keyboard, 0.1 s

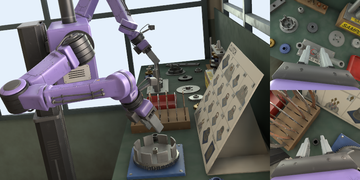R 3 470 1057, 41 85 34, 64 0 -77, 38. L 49 389 1649, 52 85 9, 17 0 -98, 34. Base. Camera 1341, -4 30 95, 99 13 0

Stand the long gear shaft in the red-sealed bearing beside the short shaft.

L> d7 r19 w4
